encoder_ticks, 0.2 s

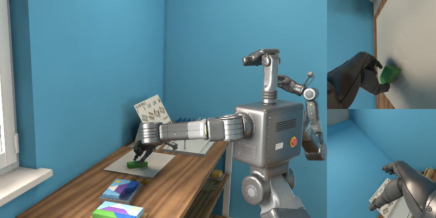R joints -1 42 75 135 -85 63 -106, 283 -400 460, 63 77 8, 73 -62 28, 96, tips 15 -12 123, 21 106 124, 4 106 125, -13 107 122, -28 104 102. L joints 82 41 -99 94 27 -74 43, 588 275 45, 15 61 -78, -97 25 0, 30, tips 15 -16 124, 15 -78 126, 6 -43 74, -10 -40 66, -21 -40 59. Torso joints 298. Base. Camera -971 1384 736, 76 -62 -21, -63 -78 2
2032,2531,2901,3584,1086,2766,841,96,15,-12,123,21,106,124,4,106,125,-13,107,122,-28,104,102,2979,2512,921,3119,2357,1212,2538,30,15,-16,124,15,-78,126,6,-43,74,-10,-40,66,-21,-40,59,298,0,0,2048

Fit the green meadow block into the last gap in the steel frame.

2032,2531,2901,3584,1087,2766,840,96,15,-12,123,21,106,124,4,106,125,-13,107,122,-28,104,102,2971,2517,919,3112,2350,1224,2539,30,15,-16,124,15,-78,126,6,-44,73,-10,-40,66,-21,-40,59,298,0,0,2048
